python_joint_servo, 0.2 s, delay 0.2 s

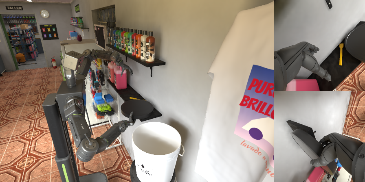R joints 30 71 -56 126 -137 7 11, 481 -137 16, 53 76 37, 34 20 -92, 56, tips 13 4 104, 17 74 106, 3 73 105, -10 72 102, -23 85 87. L joints -24 135 47 107 105 -64 51, 505 210 240, 0 0 -100, -100 0 0, 81, tips 13 10 103, 18 -89 104, 3 -89 105, -11 -90 102, -24 -88 86. Torso joints 928. Camera 239 -1158 714, 23 88 -42, 97 -26 0
right.servo_j([0.527, 1.240, -0.969, 2.207, -2.396, 0.122, 0.193])
right.gripper.move(0.056)
right.move_thumb(0.013, 0.004, 0.104)
right.move_index(0.017, 0.074, 0.106)
right.move_middle(0.003, 0.073, 0.105)
right.move_ring(-0.010, 0.072, 0.102)
right.move_little(-0.023, 0.085, 0.087)
left.servo_j([-0.415, 2.359, 0.818, 1.865, 1.829, -1.125, 0.889])
left.gripper.move(0.081)
left.move_thumb(0.013, 0.010, 0.103)
left.move_index(0.018, -0.089, 0.104)
left.move_middle(0.003, -0.089, 0.105)
left.move_ring(-0.011, -0.090, 0.102)
left.move_little(-0.024, -0.088, 0.086)
torso.move(0.928)

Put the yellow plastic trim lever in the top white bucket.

right.servo_j([0.363, 1.387, -0.872, 2.262, -2.407, 0.002, 0.210])
right.move_thumb(0.012, 0.004, 0.104)
right.move_index(0.017, 0.074, 0.105)
right.move_middle(0.003, 0.074, 0.105)
right.move_ring(-0.010, 0.074, 0.102)
right.move_little(-0.024, 0.084, 0.087)
